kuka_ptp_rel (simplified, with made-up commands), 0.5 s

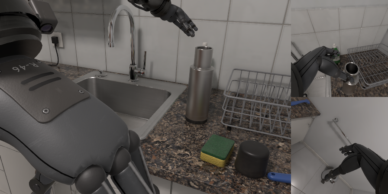R joints -36 49 -6 99 -78 30 96, 523 79 262, 0 0 -100, 100 0 0, 81, tips 13 -10 103, 18 89 104, 3 90 105, -11 90 102. L joints -88 -46 -117 88 52 -36 -35, 433 714 301, 70 13 -70, 17 -98 -1, 81, tips 13 9 104, 18 -87 105, 3 -88 105, -11 -88 102. Torso joints 338. Camera 602 -11 405, -37 83 -41, 91 41 1

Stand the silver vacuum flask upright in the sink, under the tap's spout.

R: PTP_REL {A1 -0.04, A2 -0.09, A3 -0.05, A4 0.14, A5 -0.09, A6 -0.05, A7 0.12}
L: PTP_REL {A1 -6.08, A2 -9.61, A3 -2.61, A4 -7.14, A5 -7.41, A6 -1.48, A7 1.47}
L: GRIP(63.5)
L: SET_thumb({thumb_x 0.3, thumb_y -8.3, thumb_z 0.4})
L: SET_index({index_x -0.1, index_y 8.0, index_z 0.3})
L: SET_middle({middle_x 0.1, middle_y 6.5, middle_z -0.1})
L: SET_ring({ring_x 0.1, ring_y 7.0, ring_z 0.0})
